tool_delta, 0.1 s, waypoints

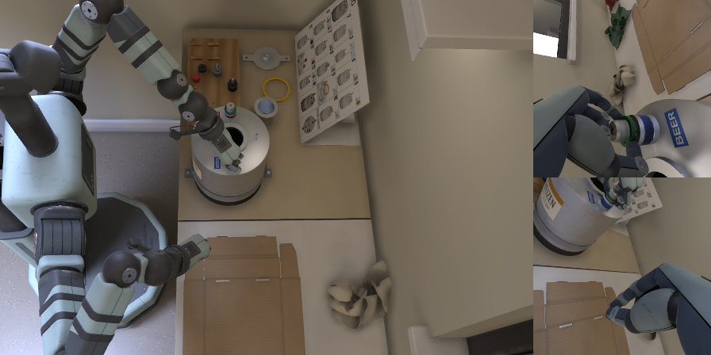R -60 1216 329, 0 100 0, 74 0 68, 0, tips 13 37 104, 14 46 105, 5 37 57, -8 35 50. L 26 1251 591, 32 93 19, -54 1 84, 19, tips 14 -17 91, 14 -60 92, 5 -37 53, -8 -36 47. Base. Camera 2264, 8 91 40, 100 -9 0

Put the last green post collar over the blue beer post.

R500500500500500500501t500502499i500497499m500500500r500500500 L497500492500500500506t499505499i499494499m500501502r500500502
